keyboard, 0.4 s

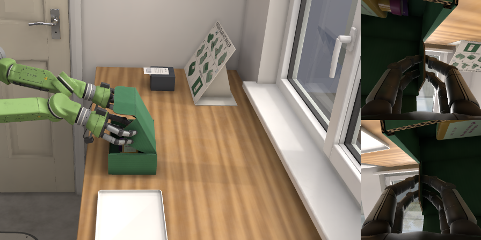R -103 809 1410, 95 32 -2, 5 -6 100, 0, tips 18 -7 146, 18 5 145, -18 7 146, -18 -6 145. L -119 808 1630, 93 32 16, -19 6 98, 0, tips 18 9 146, 18 -3 145, -18 -8 146, -18 5 146. Base. Camera 954, 3 47 88, 100 -7 0

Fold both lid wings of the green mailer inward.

R> a5 f21 s3 q2 l13 L> a5 f22 w1 i2 e2 l13
